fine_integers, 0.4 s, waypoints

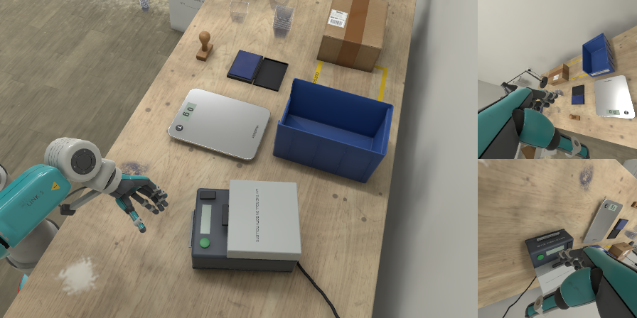R 303 -352 186, 30 -79 -53, 48 61 -64, 63, tips 10 -8 81, 14 69 82, 3 70 83, -8 70 80, -19 69 68. L 415 -33 440, 0 0 -100, -100 0 0, 63, tips 10 8 81, 14 -69 82, 3 -70 83, -8 -70 80, -19 -69 68. Camera 266 -670 810, 30 48 -83, 89 -45 6
30337,-35216,18628,4218,23408,-11280,6340,984,-763,8132,1394,6942,8211,260,6985,8272,-829,7007,8028,-1859,6865,6761,41543,-3290,43988,-22216,22208,51,6340,994,759,8134,1394,-6943,8211,262,-6974,8270,-830,-7023,8022,-1858,-6865,6761

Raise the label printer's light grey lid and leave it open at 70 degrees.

33936,-35777,17128,-2369,20829,-13631,6340,982,-761,8133,1394,6941,8211,259,6984,8273,-829,7005,8029,-1859,6863,6762,41581,-3289,43962,-22214,22209,45,6340,994,759,8134,1394,-6943,8211,262,-6974,8270,-830,-7023,8022,-1858,-6865,6761
